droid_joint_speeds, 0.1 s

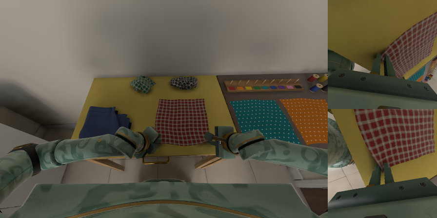R joints 32 63 -69 141 44 -82 12, 327 -204 779, 38 17 -91, 93 -3 38, 11. L joints 39 34 -77 132 49 -93 159, 318 30 779, 28 -38 -88, 64 -61 47, 11. Torso joints 285. Base. Head 0 58. Camera 157 0 1305, 53 0 -85, 0 -100 0

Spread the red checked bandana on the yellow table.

[-0.04, 0.03, -0.01, 0.09, -0.01, -0.05, 0.06, 0.78, 0.01, 0.06, 0.01, 0.08, 0.09, -0.07, 0.02, 0.79, -0.001, 0.000, 0.000, 0.00, 0.00, 0.00]
